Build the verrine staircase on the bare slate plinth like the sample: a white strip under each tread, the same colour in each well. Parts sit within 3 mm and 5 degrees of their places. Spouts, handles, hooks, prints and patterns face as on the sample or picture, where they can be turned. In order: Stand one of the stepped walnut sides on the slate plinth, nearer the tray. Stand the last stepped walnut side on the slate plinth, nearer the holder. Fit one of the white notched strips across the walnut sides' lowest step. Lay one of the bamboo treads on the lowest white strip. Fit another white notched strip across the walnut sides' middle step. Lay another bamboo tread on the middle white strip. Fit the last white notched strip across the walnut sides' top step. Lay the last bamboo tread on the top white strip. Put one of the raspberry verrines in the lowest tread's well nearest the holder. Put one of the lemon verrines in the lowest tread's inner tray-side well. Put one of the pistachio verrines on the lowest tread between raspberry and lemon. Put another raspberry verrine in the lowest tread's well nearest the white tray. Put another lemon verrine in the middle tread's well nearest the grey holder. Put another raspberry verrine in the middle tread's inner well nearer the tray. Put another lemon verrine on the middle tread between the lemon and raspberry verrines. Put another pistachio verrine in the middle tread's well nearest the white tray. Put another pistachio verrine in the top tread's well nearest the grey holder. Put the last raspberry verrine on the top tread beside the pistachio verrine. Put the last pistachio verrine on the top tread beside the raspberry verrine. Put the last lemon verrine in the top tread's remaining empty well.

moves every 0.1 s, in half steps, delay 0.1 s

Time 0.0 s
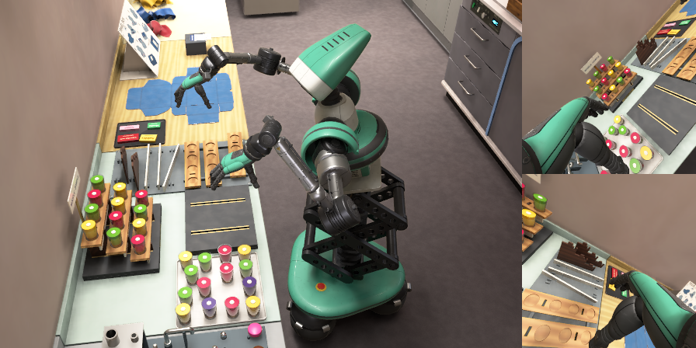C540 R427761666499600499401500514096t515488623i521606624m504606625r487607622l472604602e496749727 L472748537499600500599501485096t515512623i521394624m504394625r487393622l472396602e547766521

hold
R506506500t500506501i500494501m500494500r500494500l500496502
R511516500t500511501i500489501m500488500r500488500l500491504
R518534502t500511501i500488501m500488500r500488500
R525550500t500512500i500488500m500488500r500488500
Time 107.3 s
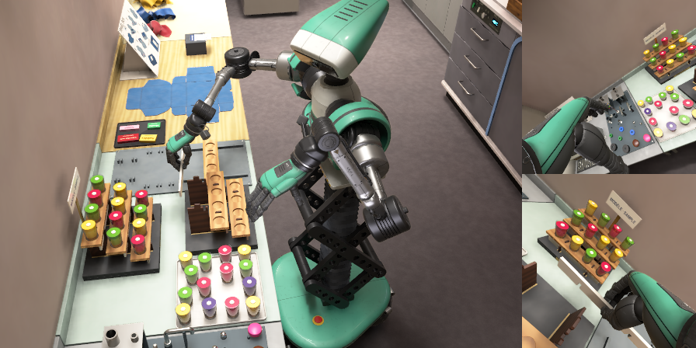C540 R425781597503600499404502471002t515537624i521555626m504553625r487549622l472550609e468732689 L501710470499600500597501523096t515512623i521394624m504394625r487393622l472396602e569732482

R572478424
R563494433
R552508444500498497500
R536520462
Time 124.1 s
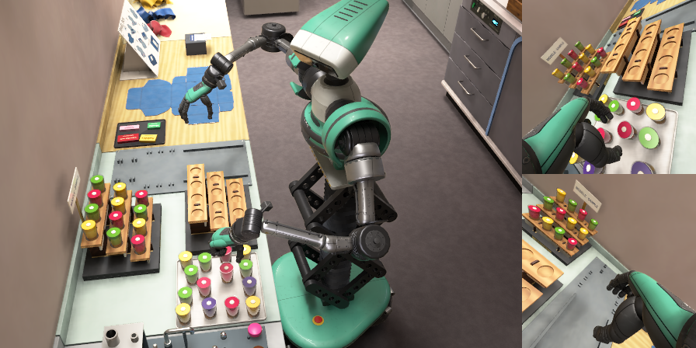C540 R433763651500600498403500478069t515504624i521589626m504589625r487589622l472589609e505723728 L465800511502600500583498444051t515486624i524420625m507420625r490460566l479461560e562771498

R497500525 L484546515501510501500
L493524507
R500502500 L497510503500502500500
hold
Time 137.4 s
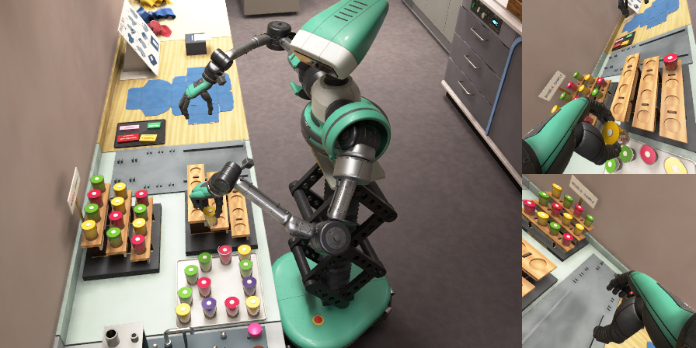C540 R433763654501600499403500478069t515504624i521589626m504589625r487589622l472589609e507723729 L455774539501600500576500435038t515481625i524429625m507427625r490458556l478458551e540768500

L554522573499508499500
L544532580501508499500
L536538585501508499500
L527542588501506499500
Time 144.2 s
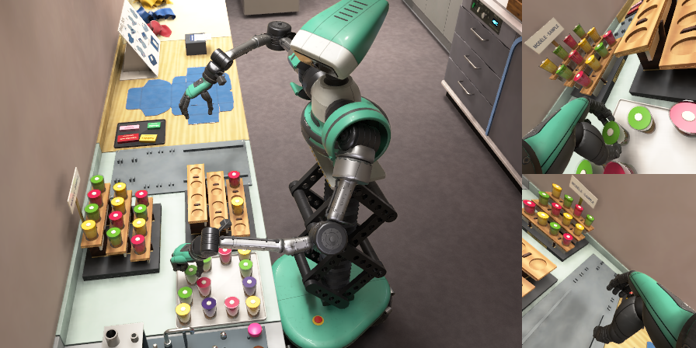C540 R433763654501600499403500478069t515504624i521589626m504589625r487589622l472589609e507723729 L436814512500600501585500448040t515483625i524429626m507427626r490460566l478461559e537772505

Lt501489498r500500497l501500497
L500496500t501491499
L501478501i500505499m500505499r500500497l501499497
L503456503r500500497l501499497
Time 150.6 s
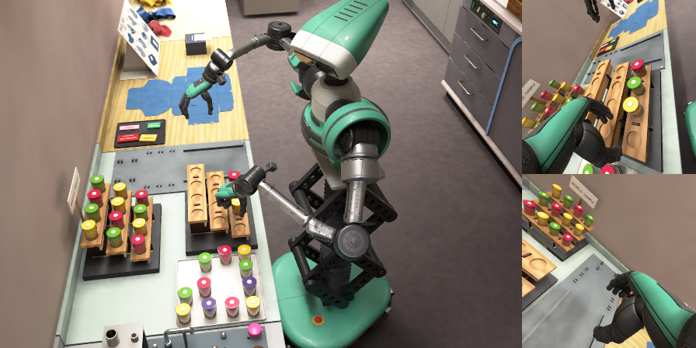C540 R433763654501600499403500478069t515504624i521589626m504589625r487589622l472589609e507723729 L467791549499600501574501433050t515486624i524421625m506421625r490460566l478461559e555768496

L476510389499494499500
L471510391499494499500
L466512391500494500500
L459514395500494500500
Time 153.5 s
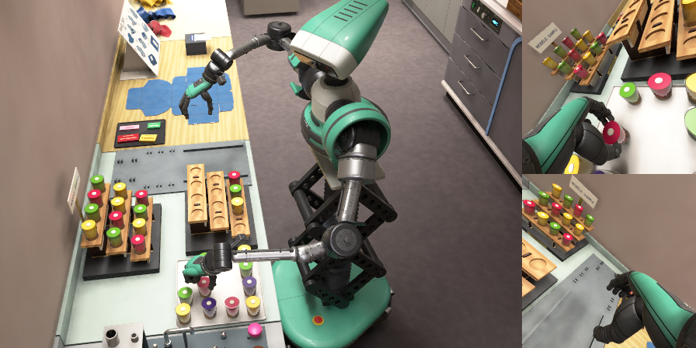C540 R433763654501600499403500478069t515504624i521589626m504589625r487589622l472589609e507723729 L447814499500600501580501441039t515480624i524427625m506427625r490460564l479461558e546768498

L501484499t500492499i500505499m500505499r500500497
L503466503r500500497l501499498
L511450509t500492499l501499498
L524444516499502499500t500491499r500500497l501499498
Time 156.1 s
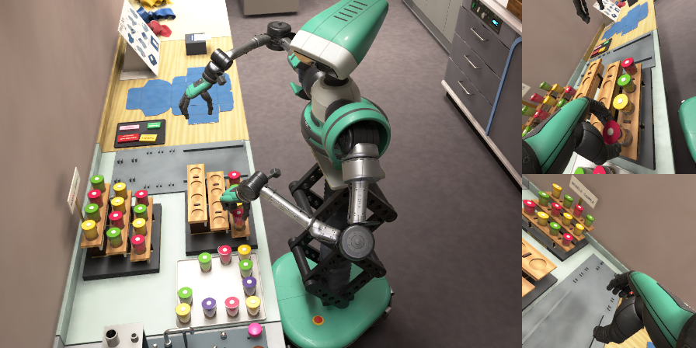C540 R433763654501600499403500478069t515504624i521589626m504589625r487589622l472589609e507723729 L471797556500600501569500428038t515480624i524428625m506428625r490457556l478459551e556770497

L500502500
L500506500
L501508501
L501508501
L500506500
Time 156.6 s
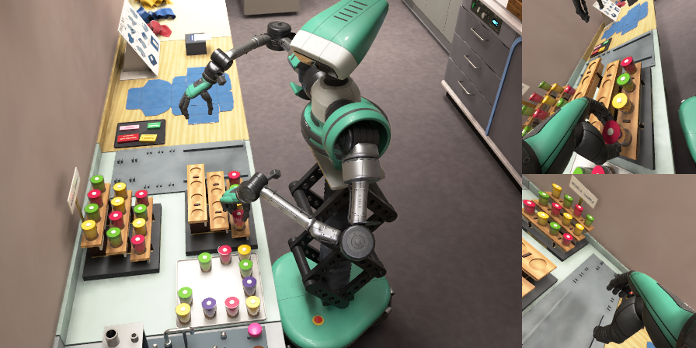C540 R433763654501600499403500478069t515504624i521589626m504589625r487589622l472589609e507723729 L471798556500600501569500428038t515480624i524428625m506428625r490457556l478459551e557770497

L500506500
L500508500
L501508499
L501506499
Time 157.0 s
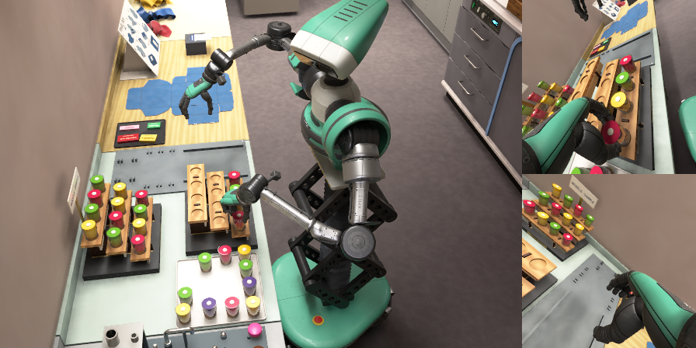C540 R433763654501600499403500478069t515504624i521589626m504589625r487589622l472589609e507723729 L471800556500600501569500428038t515480624i524428625m506428625r490457556l478459551e557771498

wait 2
L500500500t500494499i500503499m500503499
L500498500t501500500i500501500m500501500
Lt500501500i500499500m500499500
L500496500t500501500i500498500m500498500
L500482500t500502500i500497500m500497500
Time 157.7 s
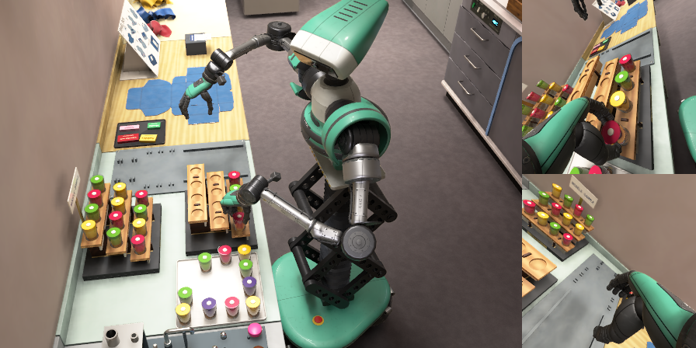C540 R433763654501600499403500478069t515504624i521589626m504589625r487589622l472589609e507723729 L471800556500600501569500428041t515482625i524427625m506427625r490457556l478459551e557771497

L500468500t500503500i500497500m500497500
L501468496t500505500i500496500m500495500r500500503l500501502
L500476489t500503500r500501504l501503503
L499482470501498499500t500501500r500502507l501502505
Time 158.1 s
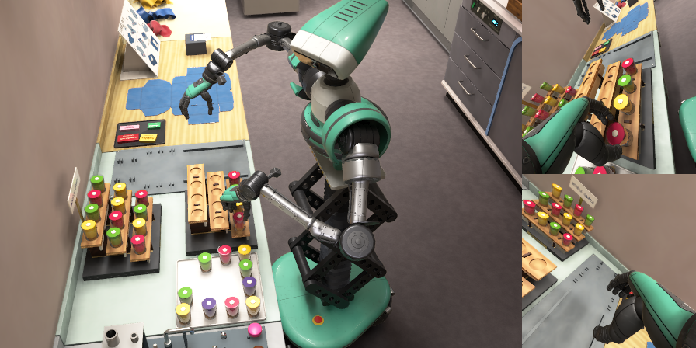C540 R433763654501600499403500478069t515504624i521589626m504589625r487589622l472589609e507723729 L471795555500600501569501428049t515486625i524422625m506422625r490458557l478459552e556769496

L496484448i499499500e514484489
L494490422500496500500r500500504e524478485
L488496405500494500500r500500502l500500502
L481506395500494500500r500500502
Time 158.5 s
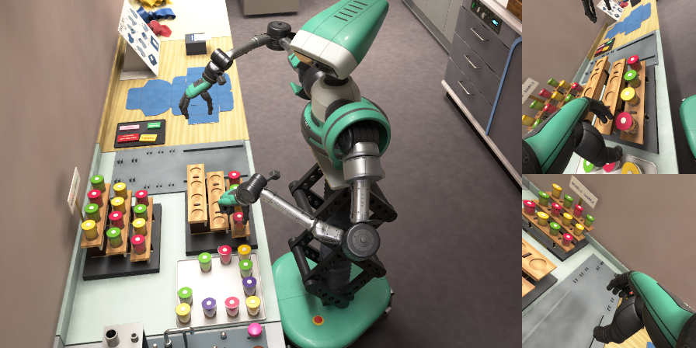C540 R433763654501600499403500478069t515504624i521589626m504589625r487589622l472589609e507723729 L470792542500600501571501429050t515486625i523421625m506421625r490459563l479461557e560764493

L477510394500494500500r500500502l500500502
L471514394499494499500r500500502
L466516396499494499500
L460516399500494500500
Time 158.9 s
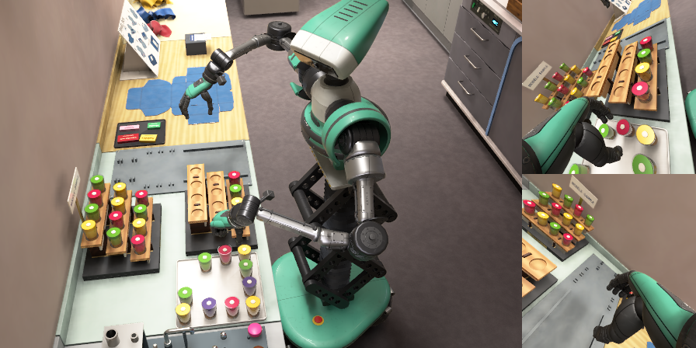C540 R433763654501600499403500478069t515504624i521589626m504589625r487589622l472589609e507723729 L464794520501600502574501433050t515486625i523421625m506421625r490459566l478461559e560762491

L456516403499494501500
L450518406499494501500
L446518407497494500500
L440518407497494500500
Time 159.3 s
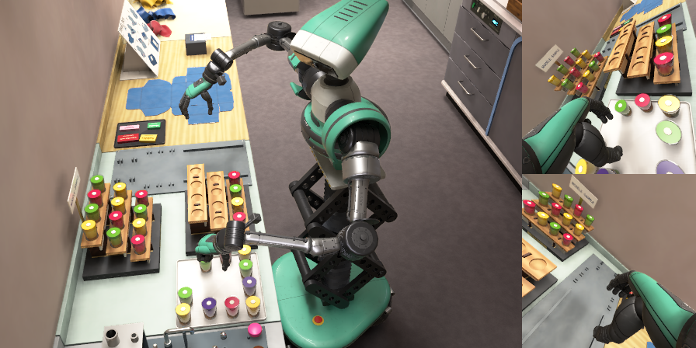C540 R433763654500600499403500478069t515504624i521589626m504589625r487589622l472589609e507723729 L454798500500600502577501436050t515486625i523421625m506421625r490459566l478461559e549763493

L436520412499494501500
L432524416499494501500
L433524423497494500500
L450522446
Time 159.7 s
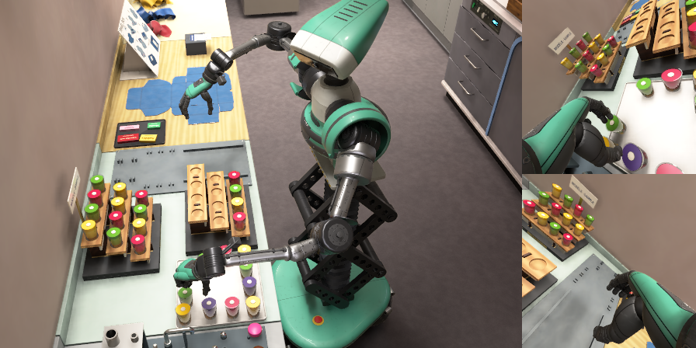C540 R433763654500600499402500478069t515504624i521589626m504589625r487589622l472589609e507723729 L440803482500600503579501439050t515486625i523421625m506421625r490459566l478461559e530758498

L469516469
L486510486
L496504496
L500502500499498501500
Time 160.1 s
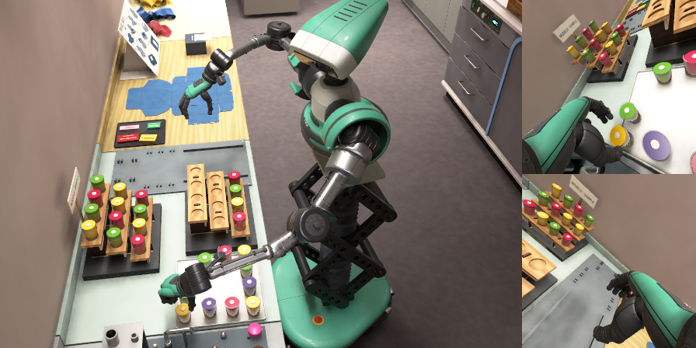C540 R433763654501600499403500478069t515504624i521589626m504589625r487589622l472589609e507723729 L434806476501600502580501440050t515486625i523421625m506421625r490459566l478461559e522755500

hold
hold
L499498499
hold
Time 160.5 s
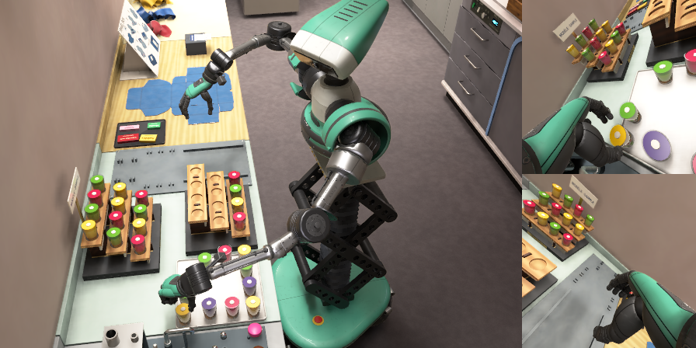C540 R433763654501600499403500478069t515504624i521589626m504589625r487589622l472589609e507723729 L434807476500600502580501440050t515486625i523421625m506421625r490459566l478461559e523755500

hold
L500510500
L499522499
L499528499
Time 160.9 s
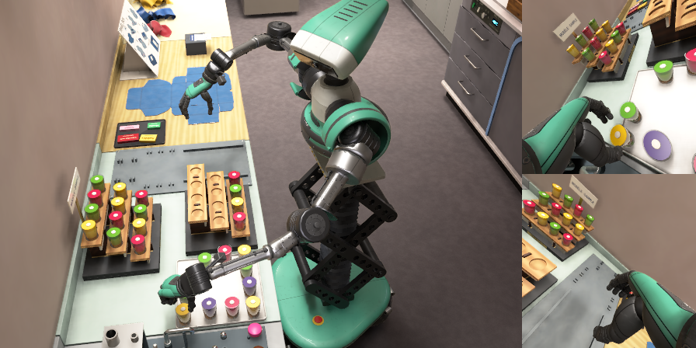C540 R433763654501600499403500478069t515504624i521589626m504589625r487589622l472589609e507723729 L434808476500600502580501440050t515486625i523421625m506421625r490459566l478461559e522755501

L499528501t500497500i500502500m500503500
L500524503t500495500i500505500m500505500
L500516500t500495500m500505500
L501506499t500495500i500504500m500505500
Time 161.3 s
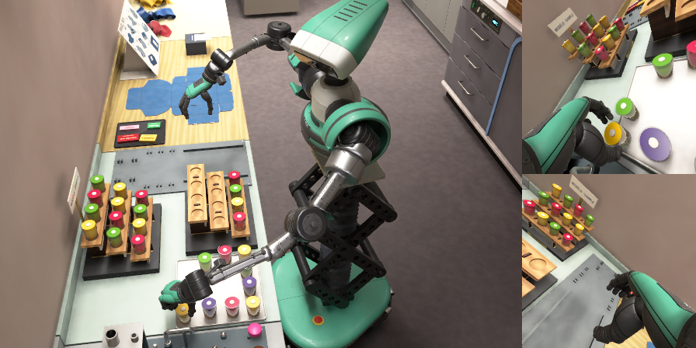C540 R433763654501600499403500478069t515504624i521589626m504589625r487589622l472589609e507723729 L434814476500600502580501440044t515483625i523424625m506424625r490459566l478461559e520756502

Lt500496500i500504500m500505500
Lt500501500i500499500m500505500
Lt500497499i500501500m500501499
Lt500491499i500502500m500502499r500500498l501500499
L500500500t500488498i500504499m500503498r500500497l501500497
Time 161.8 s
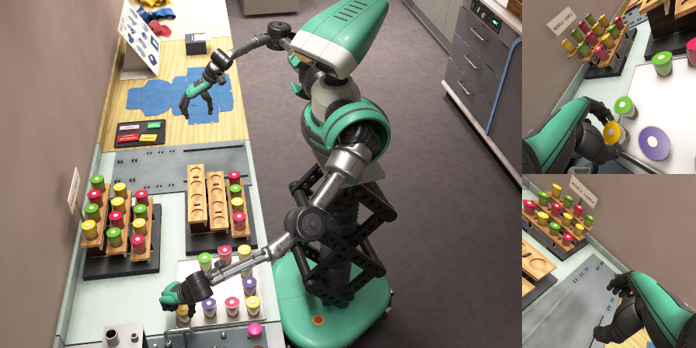C540 R433763654501600499403500478069t515504624i521589626m504589625r487589622l472589609e507723729 L434814476500600502580501440040t515481624i523426625m506427625r490459566l479461559e521756502

L500496500t500492499m500503499
L500480503t500492499i500505499m500505499r500500497
L500458503r500500497l501499498
L500432508l501499498
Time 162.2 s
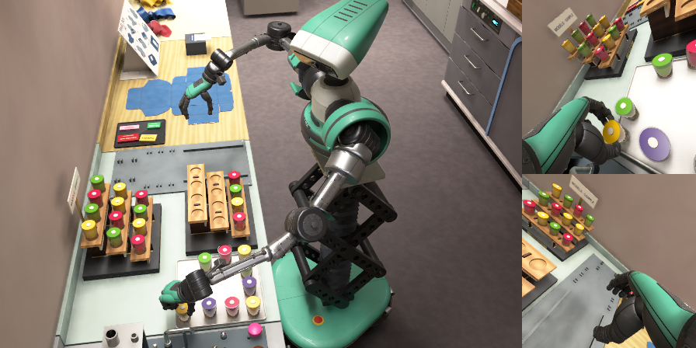C540 R433763654501600499403500478069t515504624i521589626m504589625r487589622l472589609e507723729 L434810476500600502580501440038t515480625i524427625m507427625r490459562l479461556e522756501

L501416516500502500500t501490499r500500497l500499498
L504408530t501489498m500506499l500500498
L504410544500502500500t501488497i499505499r500499497l500500498
L505418559500504500500l500499498
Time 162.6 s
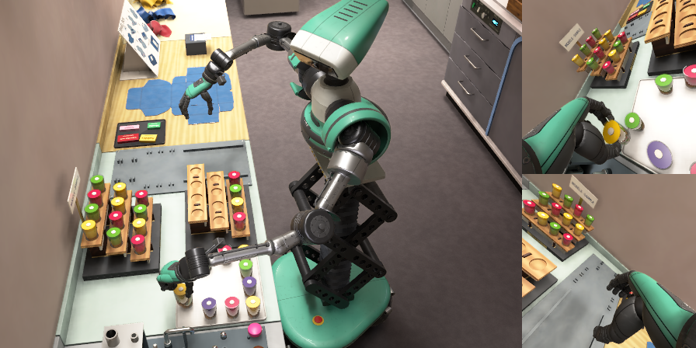C540 R433763654501600499403500478069t515504624i521589626m504589625r487589622l472589609e507723729 L435792482500600501580501439038t515480624i524427625m507427626r490459559l479460553e526755497

L506428572501504499500t501488498m499506498r500499498
L509442584501504499500e517502492
L509454595501506499500t501489498i499506499r500499498l500499499
L510464602501506499500
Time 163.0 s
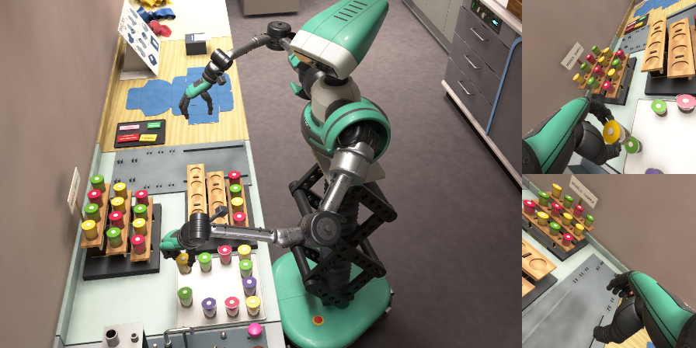C540 R433763654501600499403500478069t515504624i521589626m504589625r487589622l472589609e507723729 L436779499500600501577500437038t516480624i524427625m506428625r490458557l478459552e530756496

L509474606501506499500
L509482609500508500500
L509488612500508500500
L509490612503506500500
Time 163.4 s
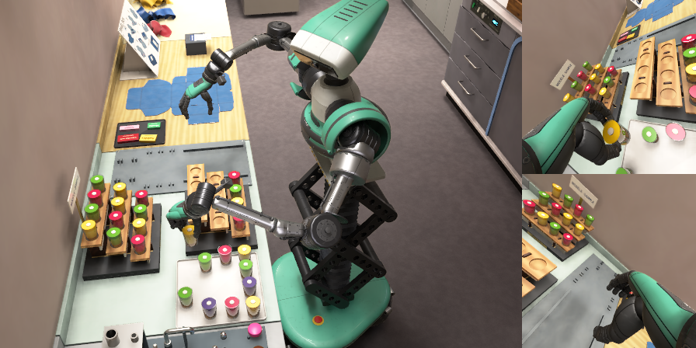C540 R433763654501600499403500478069t515504624i521589626m504589625r487589622l472589609e507723729 L439774522501600500574500433038t516480624i523427625m506428625r490458556l478458551e530759498

L509490612503506500500
L510490610500506500500
L510490610500506500500
L510490613500506500500
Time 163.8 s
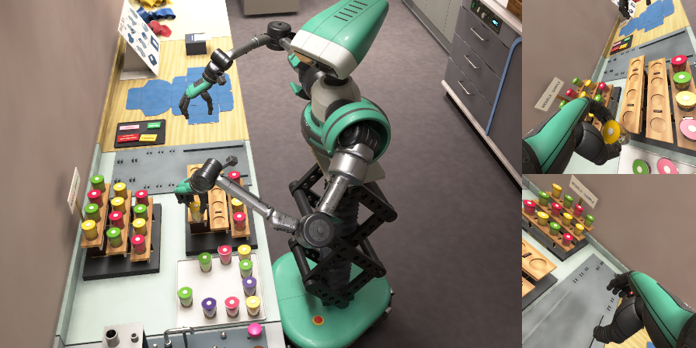C540 R433763654501600499403500478069t515504624i521589626m504589625r487589622l472589609e507723729 L441773545501600500571500430038t516480624i523427625m506428625r490458556l478458551e526763503

L510490613500508500500
L510490610500508500500
L509490609501506499500
L509492612503506500500
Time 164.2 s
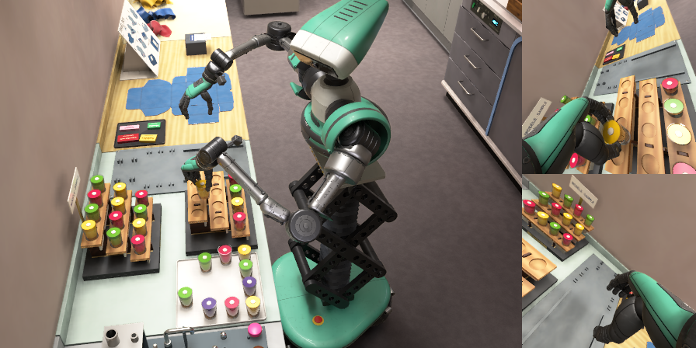C540 R433763654501600499403500478069t515504624i521589626m504589625r487589622l472589609e507723729 L444771569501600500568499426038t516480624i523427625m506428625r490458556l478458551e518764511

L509498612501506501500
L509504609500506500500
L510512605500506500500
L509524598501506501500
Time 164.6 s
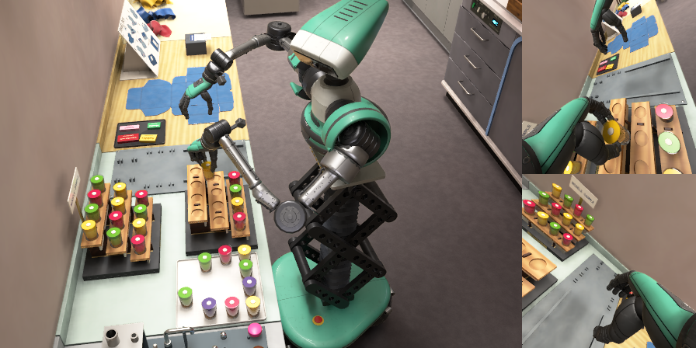C540 R433763654501600499403500478069t515504624i521589626m504589625r487589622l472589609e507723729 L446772592502600500564499423038t516480624i523427625m506428625r490458556l478458551e510766522

L508536585501506501500
L506544561t499488498m501506498r500499500
L504546541500502500500
L503542523
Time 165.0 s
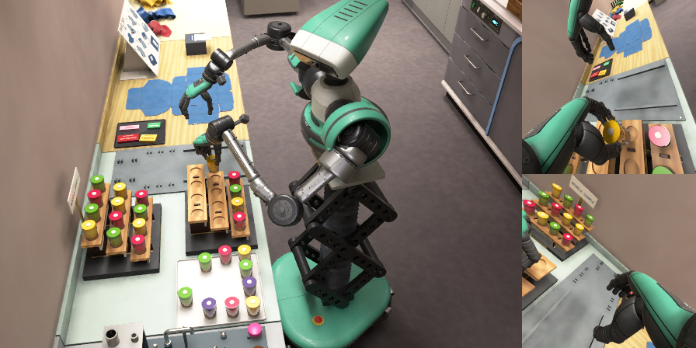C540 R433763654501600499403500478069t515504624i521589626m504589625r487589622l472589609e507723729 L447781607502600500562499422038t515480624i523427625m507428625r490457556l478458551e509769529

L501534510
L501522501
L500512500
L500504500
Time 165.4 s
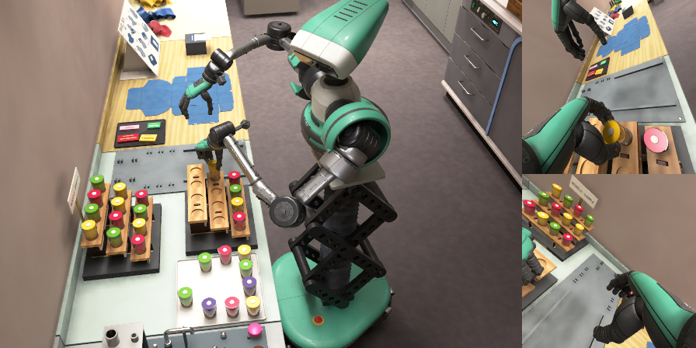C540 R433763654501600499403500478069t515504624i521589626m504589625r487589622l472589609e507723729 L448786608502600500562499421038t514480624i524427625m507428625r490457556l478458551e510771530

Lt502488498
hold
hold
hold
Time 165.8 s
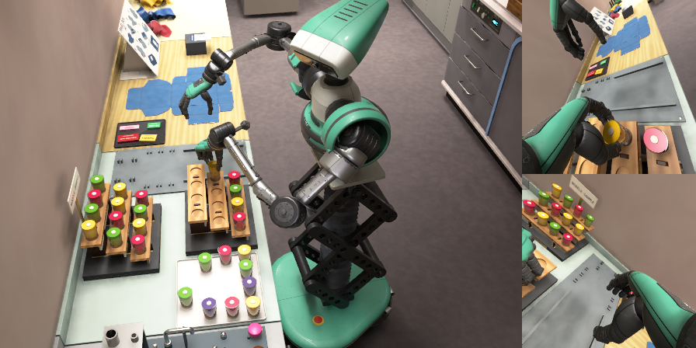C540 R433763654501600499403500478069t515504624i521589626m504589625r487589622l472589609e507723729 L448786608502600500562499421038t515480624i524427625m507428625r490457556l478458551e511771530

hold
L501500499501500501500
L501504499503500503500
L500506500
L501508501
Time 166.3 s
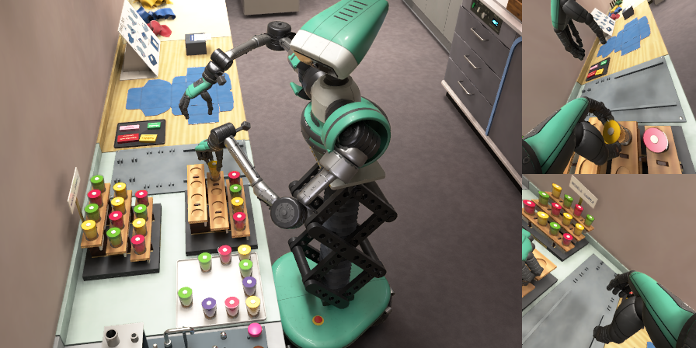C540 R433763654501600499403500478069t515504624i521589626m504589625r487589622l472589609e507723729 L448787608500600501562501422038t516480624i524427625m507428625r490457556l478458551e512772529

L501508501
L500508500
L500506500
L500506500
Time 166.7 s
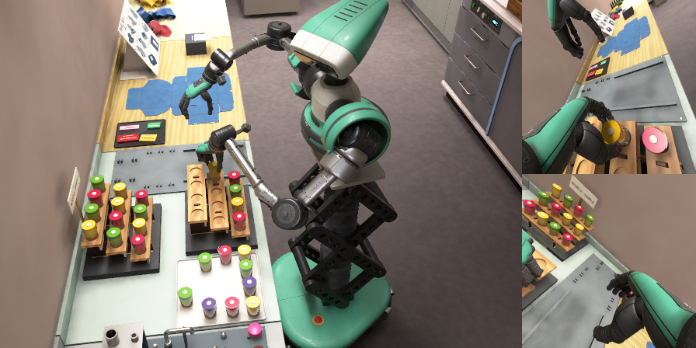C540 R433763654501600499403500478069t515504624i521589626m504589625r487589622l472589609e507723729 L448789608500600501562501421038t516480624i524427625m507428625r490457556l478458551e512772529

hold
hold
hold
Lt500494499i500503500m500503499
Lt500499500i500501500m500501500
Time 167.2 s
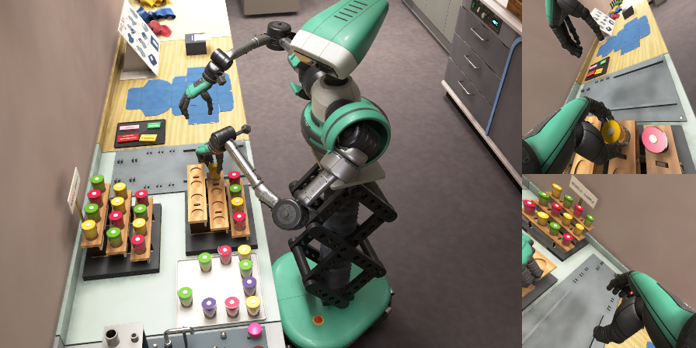C540 R433763654501600499403500478069t515504624i521589626m504589625r487589622l472589609e507723729 L448790608500600501562501421038t516480624i524427625m507428625r490457556l478458551e512773529

Lt500501500i500499500m500499500
L501494499t500502500i500498500m500498500
L501480499t500502500i500497500m500497500
L500468500t500503500i500497500m500497500
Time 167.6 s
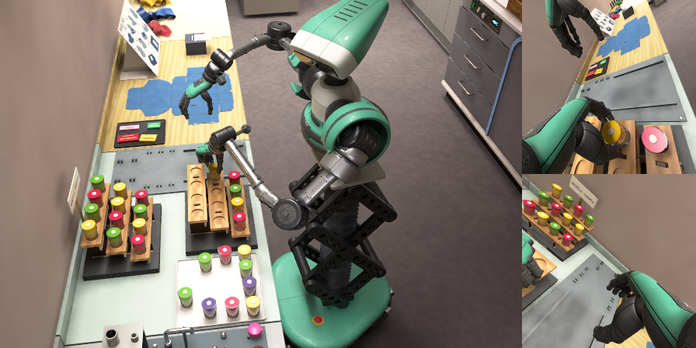C540 R433763654501600499403500478069t515504624i521589626m504589625r487589622l472589609e507723729 L448789608500600501562501421042t515482624i524425625m507426625r490457556l478458551e512772529

L501470499t500504500i500496500m500495500r500502503l501502502
L503482492t500503500r500503504l501502503
L505484473500496500500r500502506l501502506
L509484452500492500500l500501505
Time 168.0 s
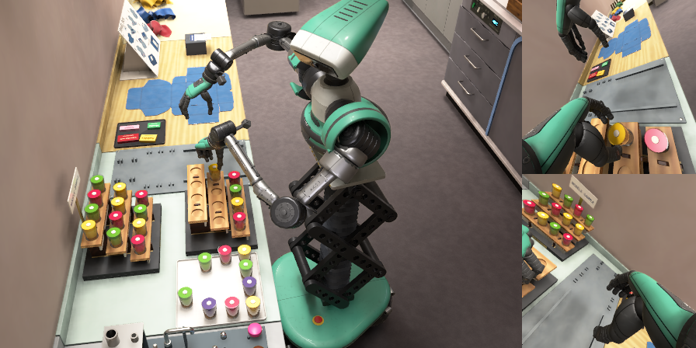C540 R433763654501600499403500478069t515504624i521589626m504589625r487589622l472589609e507723729 L448784607500600501562501422050t515486624i524421625m507421625r490459559l479460553e511771528

L515486424500488500500r500500503l500501503
L518492404500484500500m499500500r500500502l500500502
L520498394499482499500r500500502l500500502
L521502393499482499500r500500502
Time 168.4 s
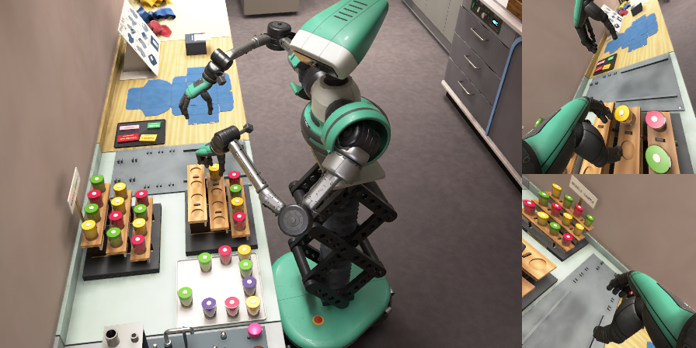C540 R433763654501600499403500478069t515504624i521589626m504589625r487589622l472589609e507723729 L450781590499600501570501428051t515486624i524421625m506420625r490460564l479461558e520771516

L521504396500484500500r500500502
L520506394500484500500
L520506394499482499500
L520508394499482499500
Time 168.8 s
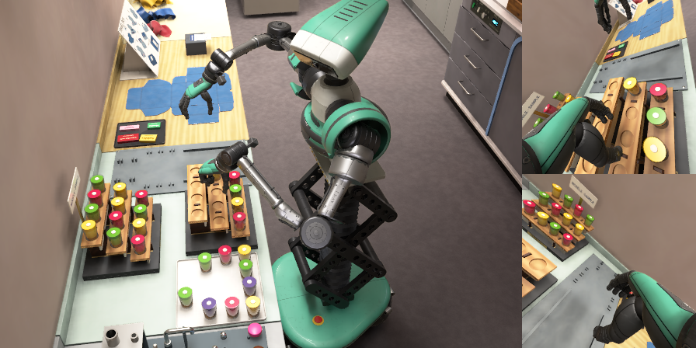C540 R433763654501600499403500478069t515504624i521589626m504589625r487589622l472589609e507723729 L454782570499600501577502436051t515486624i524421625m506420625r490460566l478461559e531770505

L520510394500482500500
L520512394500482500500
L519516397499484499500
L517520405499484499500
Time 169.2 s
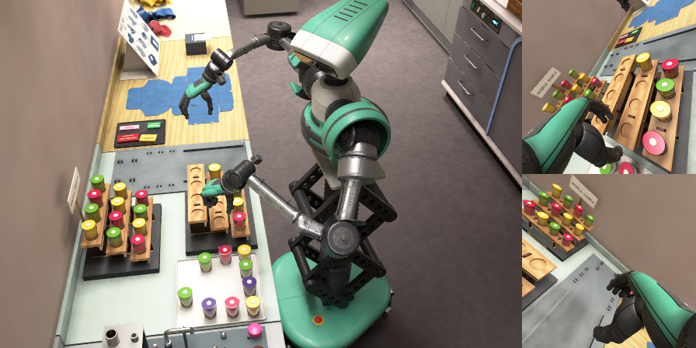C540 R433763654501600499403500478069t515504624i521589626m504589625r487589622l472589609e507723729 L458784544499600501586502449051t515486624i524421625m506420625r490460566l478461559e550763493

L512518435500488500500
L507514465
L503508486
L500504497
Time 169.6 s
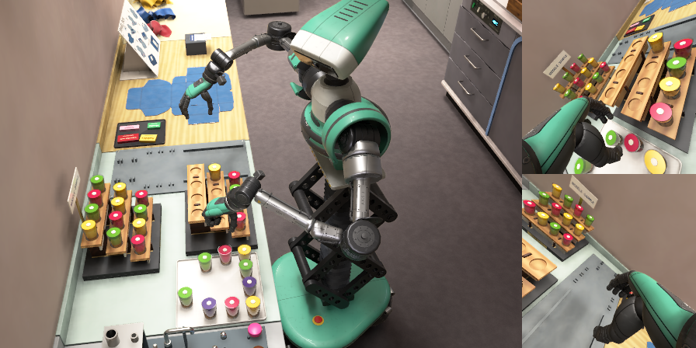C540 R433763654501600499402500478069t515504624i521589626m504589625r487589622l472589609e507723729 L460788532499600501589502454051t515486624i524421625m506420625r490460566l478461559e557760490

hold
L500502500
hold
hold
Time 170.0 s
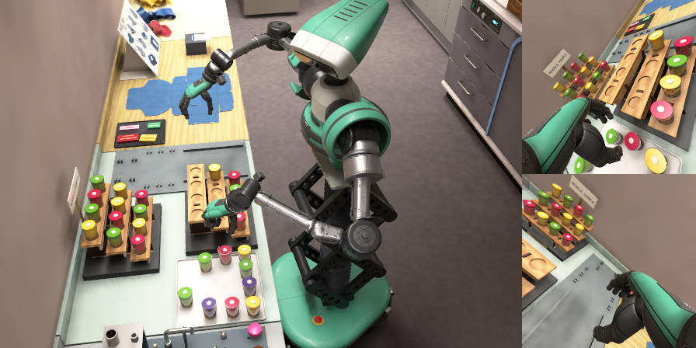C540 R433763654501600499403500478069t515504624i521589626m504589625r487589622l472589609e507723729 L460788532499600501589501454051t515486624i524421625m506420625r490460566l478461559e557760490

hold
L500510500500498497500
L500522500
L500542500
L500558500
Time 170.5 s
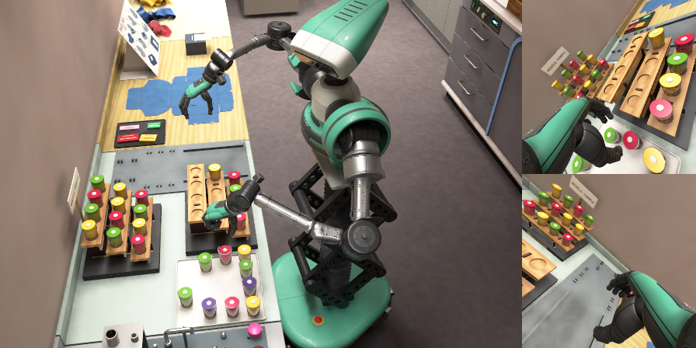C540 R433763654501600499403500478069t515504624i521589626m504589625r487589622l472589609e507723729 L460792532500600501589500455051t515486624i524421625m506420625r490460566l478461559e558761491

L501566501
L501566501
L500566500
L500562500t500497500i500503500m500503500
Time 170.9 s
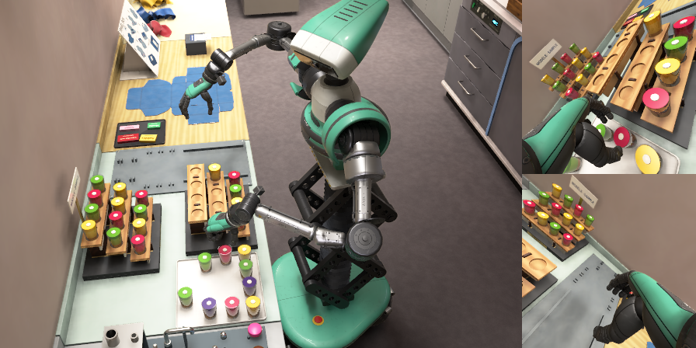C540 R433763654501600499403500478069t515504624i521589626m504589625r487589622l472589609e507723729 L460806532500600501589500455051t515486624i524421625m506420625r490460566l478461559e560765493

L500544500t500495500i500505500m500505500
L500524500t500495500m500505500
Lt500495500i500505500m500505500
Lt500496500i500505500m500505500
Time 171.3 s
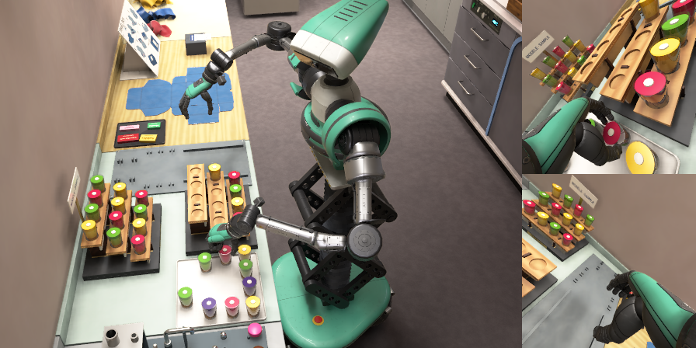C540 R433763654501600499403500478069t515504624i521589626m504589625r487589622l472589609e507723729 L460814531501600501589500455042t515482624i524425625m506425625r490460566l478461559e561767495

Lt500501500i500505500m500505500
Lt500498500i499500500m500501500
Lt500492499i499501500m500502499r500500499l500500499
Lt501486497i499502499m500503498r500500497l501500497
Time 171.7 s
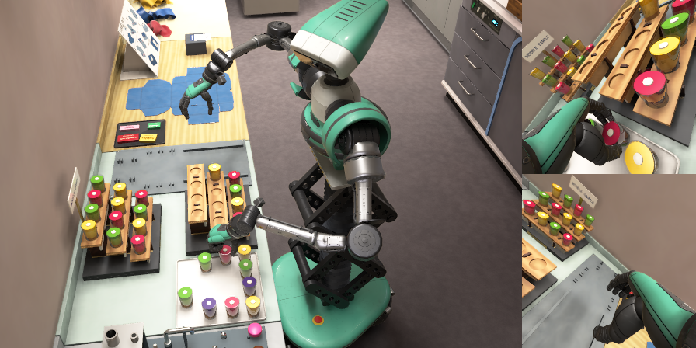C540 R433763654501600499403500478069t515504624i521589626m504589625r487589622l472589609e507723729 L460814532500600501589500455040t515483625i524428625m506428626r490460566l478461559e561767495

L501496499t501487498i500505499m500505498
L500480500t500488498i500507499m500507498r500500497
L501458501m500508498r500500497l501499498
L501434504l500500498
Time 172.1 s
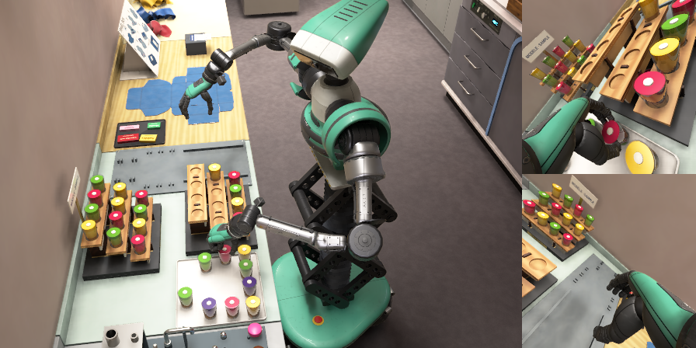C540 R433763654501600499403500478069t515504624i521589626m504589625r487589622l472589609e507723729 L460811532500600501589500455038t515480624i524428625m506427625r490460562l479461556e561766494

L501418510500502500500t501488498r500500497l500500498
L503410520499506499500r500500497l500500498
L504408530500510497500
L502416542501512499500r499499498l500499498
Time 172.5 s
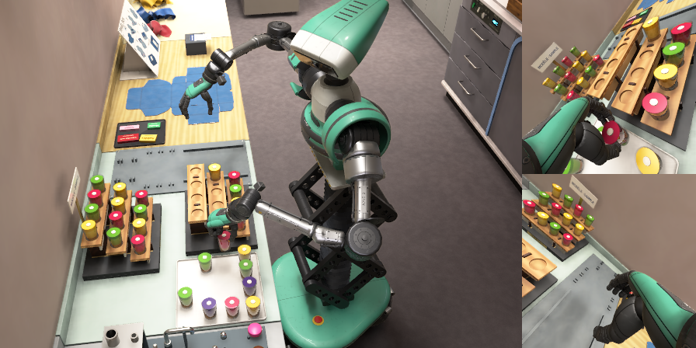C540 R433763654501600499403500478069t515504624i521589626m504589625r487589622l472589609e507723729 L461794535501600500588500453037t515480624i524428626m506427625r491460559l479460553e556762492

L502428554500516500500
L499446568500520500500
L495464575500522500500m500506499r500499499l500499499
L486484583500526500500
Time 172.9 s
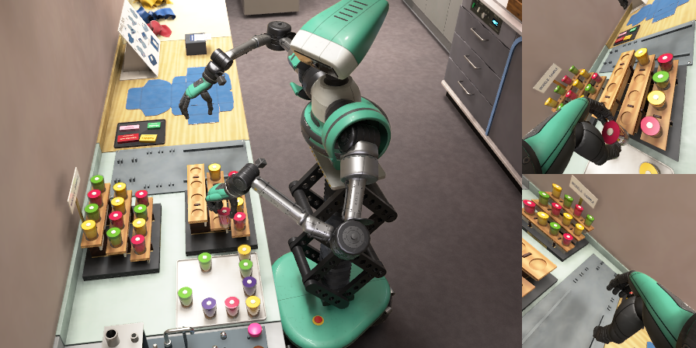C540 R433763654501600499403500478069t515504624i521589626m504589625r487589622l472589609e507723729 L461780547501600500581499442037t515480624i524428626m506427625r490459558l479459552e545763494

L479498587500528500500
L469514589501528499500r500499499
L462526582503526500500
L470528560501520501500
